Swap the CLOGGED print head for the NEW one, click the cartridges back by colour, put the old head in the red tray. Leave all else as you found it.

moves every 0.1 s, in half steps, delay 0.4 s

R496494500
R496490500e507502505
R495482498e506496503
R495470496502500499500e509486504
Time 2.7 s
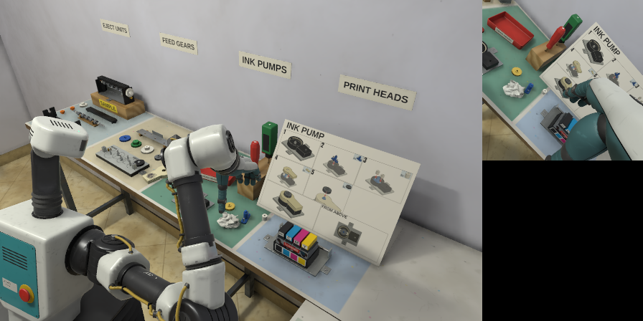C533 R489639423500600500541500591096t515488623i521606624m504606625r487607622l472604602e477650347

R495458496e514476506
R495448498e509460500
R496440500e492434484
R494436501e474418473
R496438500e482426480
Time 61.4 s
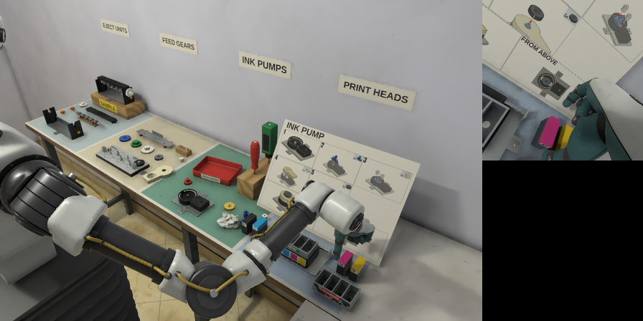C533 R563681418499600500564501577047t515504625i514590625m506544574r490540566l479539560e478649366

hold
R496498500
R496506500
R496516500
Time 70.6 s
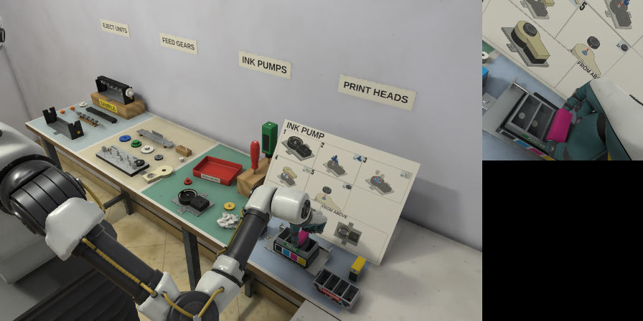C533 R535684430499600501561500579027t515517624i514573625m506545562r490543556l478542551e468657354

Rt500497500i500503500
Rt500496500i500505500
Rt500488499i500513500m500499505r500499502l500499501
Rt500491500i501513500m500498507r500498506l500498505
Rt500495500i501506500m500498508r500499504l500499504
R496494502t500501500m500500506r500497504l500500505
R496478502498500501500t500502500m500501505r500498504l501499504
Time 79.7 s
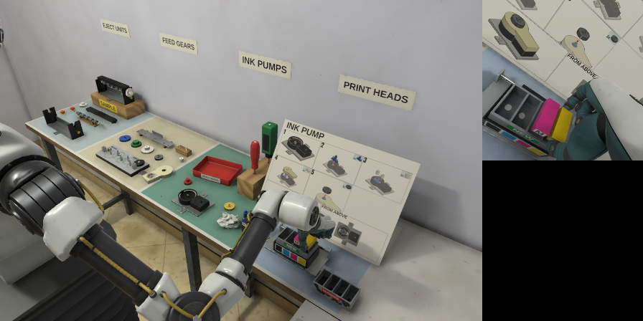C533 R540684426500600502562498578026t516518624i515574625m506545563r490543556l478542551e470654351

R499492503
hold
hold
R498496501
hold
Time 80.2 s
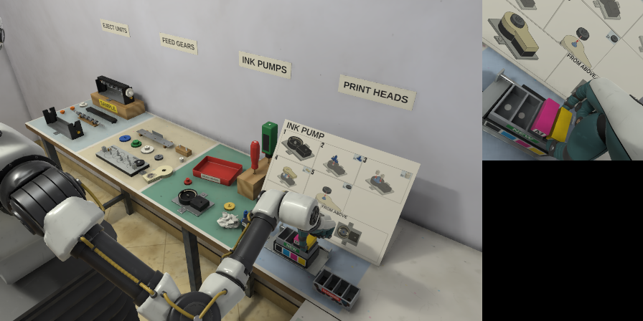C533 R540684426500600502562499578026t516519624i515575625m506545563r490543556l478542551e470654351

hold
hold
R498496501
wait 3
Rt502531491i504467490
Rt501509499i501490499
Rt500499500i500501500
Rt500497500i500504500
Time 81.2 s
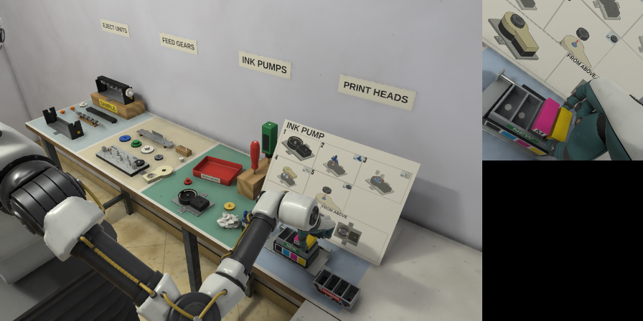C533 R540683426500600502562498578026t516518624i515575625m506545563r490543556l478542551e470654350

Rt500495500i500506500m500500501
Rt500488500i500514500m500499505r500498504l500498504
Rt499490500i500510500m500498507r500499504l500499503
Rt499495500i500504500m500498508r500498507l501498506
Rm500500506
Rt500502500m500501504r500499505l501499504
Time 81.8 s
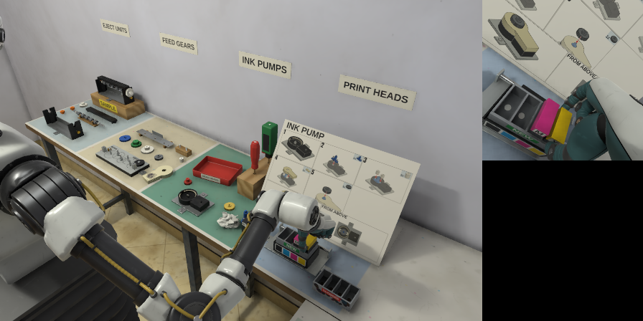C533 R540683426500600502562498578034t516514624i515580625m506545563r490543556l478542551e470654350

R498492501i500499500r500500502
R499474503m500500502r500500502l500500502
R495454507
R472442524
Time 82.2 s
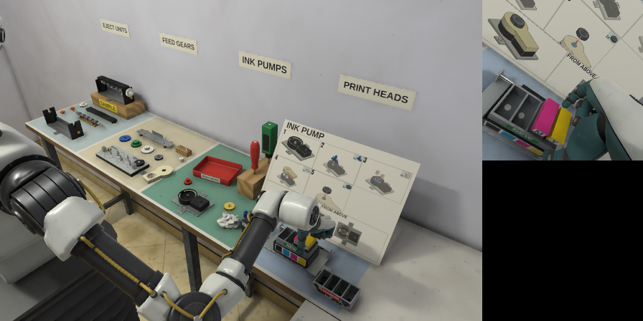C533 R540683426500600502562498578044t515506624i515587625m506543572r490540563l479539557e470654350

R446446543498502501500
R422462562
R409482576498502501500
R403496581497502499500
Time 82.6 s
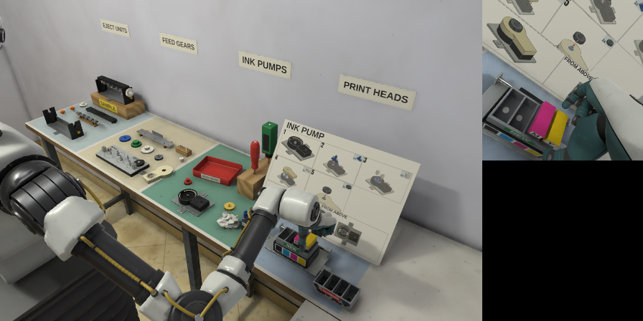C533 R540680426500600502562498578042t515507624i515586625m506544574r490540566l479539559e471652350

R404504579497504499500
R414522569
R428540557498502501500
R455548535
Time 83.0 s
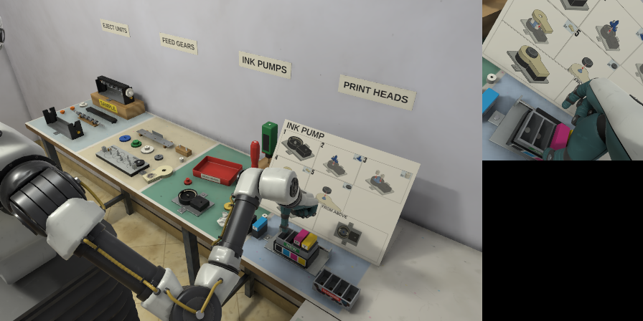C533 R524672439500600501563499578042t515507624i515586625m506543574r490540566l479539560e466665366

R479542516
R493524504
hold
hold
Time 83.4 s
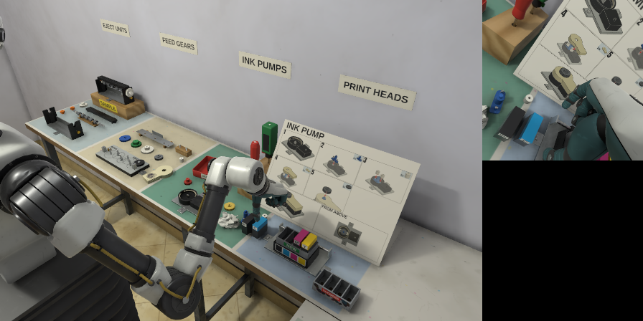C533 R509678451500600500565500576042t515507624i515586625m506543574r490540566l479539560e450678385

hold
R496506497500502500500
R497518495
R498530496
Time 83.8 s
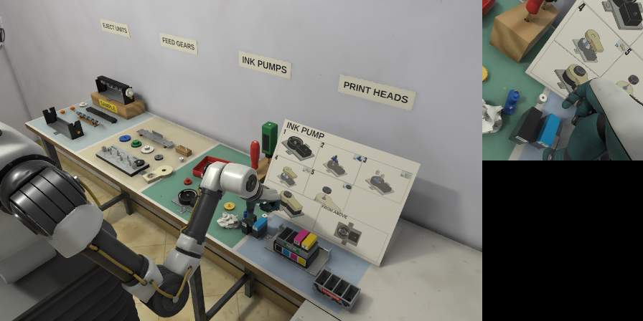C533 R507683452500600500565500576042t515507624i515586625m506543574r490540566l479539560e448679385

R499534498
R496528500502500499500
R496518500
R497508499
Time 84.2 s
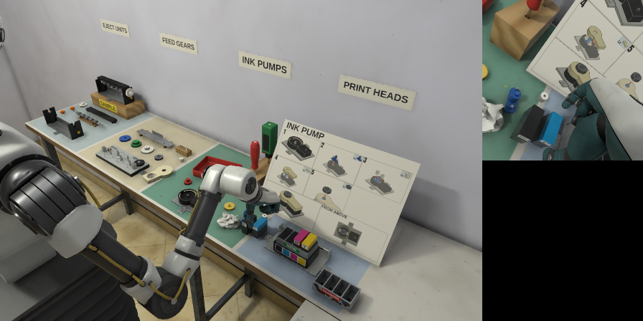C533 R508686451500600500565500576042t515507624i515586625m506543574r490540566l479539560e446680384

R498502501
hold
hold
hold
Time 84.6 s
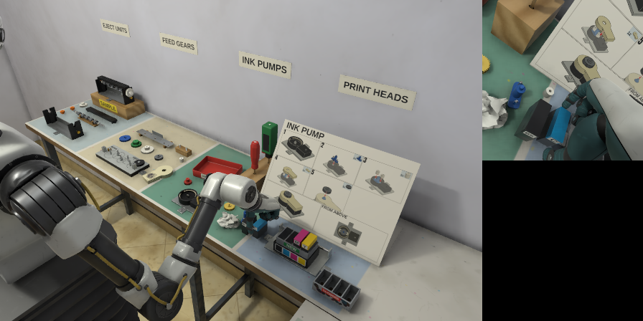C533 R507691451500600500565500576042t515507624i515586625m506543574r490540566l479539560e444681382

Rt500512500i500488500
hold
Rt500512500i500488500
Rt500505500i500490500
Rt501513498i502485497m500500498r500500499l500500499
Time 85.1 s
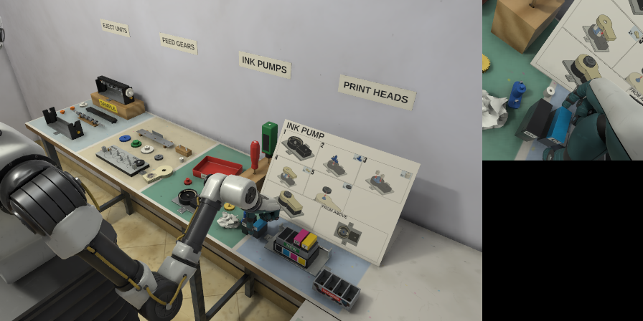C533 R507691452500600500565500576039t515509624i515584625m506543574r490540566l479539560e444681382

Rt502530492i504469490m500500497r500500497l501500497
Rt504543484i506459482m500500497
Ri506460483m500500497r500500497
R497490499t505545482i507457481m500500497r500500497l501500497
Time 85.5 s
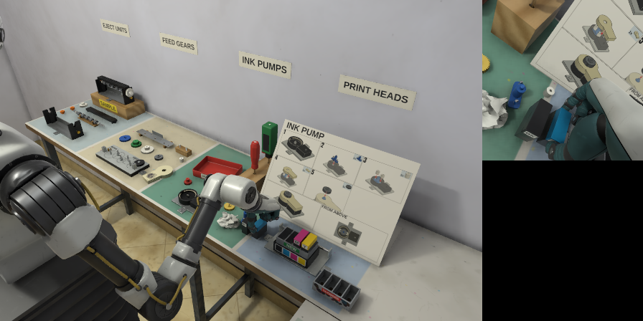C533 R507691452500600500565500576028t515516625i515575626m506543574r490540566l479539560e444681382

R497478499m500500497
R498456501t505544483m500500497r500500497
R498432501m500500497r500500497l500500498
R507414492
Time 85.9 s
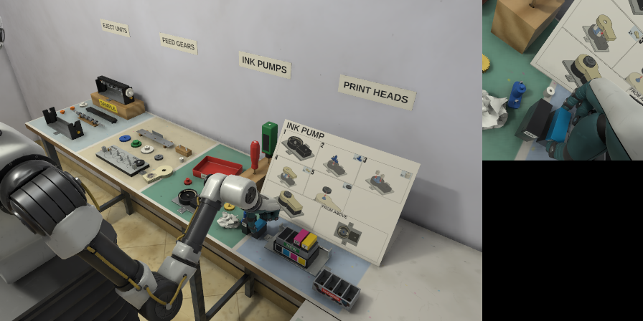C533 R507691451500600500565500576025t515518624i515574625m506544570r490540562l479539556e444681382

R523408479t504542484m500500497r500501497l500501498
R545424460500498500500
R567452444
R578482433500498500500m500501498r499501499l500501499
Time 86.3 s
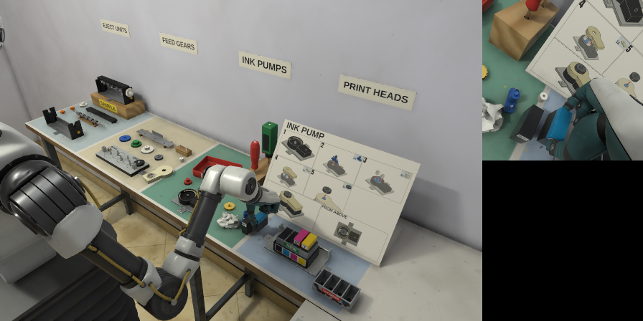C533 R508680451500600501565499576025t516520624i514575625m506544566r491540559l479539553e450678384

R577500432500498500500
R559510448500498500500
R536518469t503542484r500502499l500501499
R514520488
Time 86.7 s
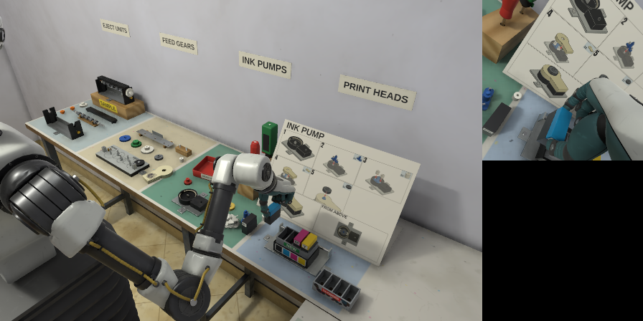C533 R520670441500600500565500576025t516520624i514575625m506544564r490541557l479540552e465665369

hold
hold
hold
hold
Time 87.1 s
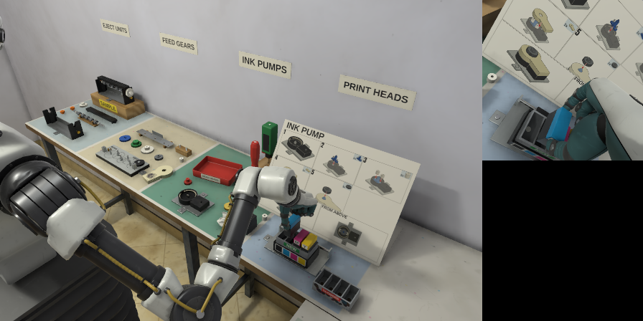C533 R529674434500600500564500577025t515520624i514575625m506545563r490543556l478542551e469658358

R501500497500498500500
R503504496501498502500
R503508496504498503500
R501508497
R497508499
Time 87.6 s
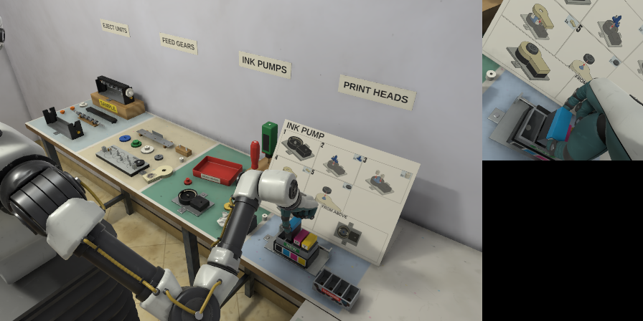C533 R530675434500600500564500577025t515520624i514575625m506545563r490543556l478542551e469658357

R498508501
R496510502
R496510502
R498510501
